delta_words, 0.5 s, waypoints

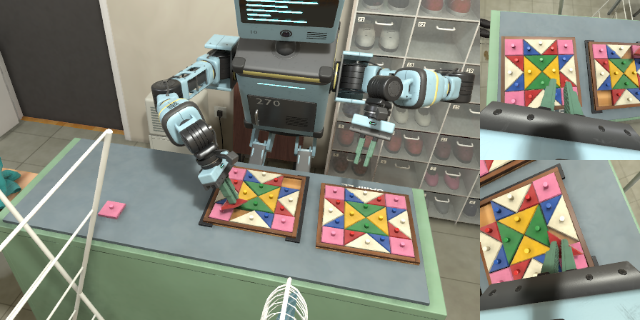R -12 778 860, 45 87 -17, -36 1 -93, 8. L 346 683 908, -26 83 -50, -89 -1 46, 15. Base. Camera 858, 1 60 80, 100 -1 0

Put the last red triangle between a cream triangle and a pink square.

R right 20 down 4 near 5 ccw 4 close 3 L right 0 B500500500
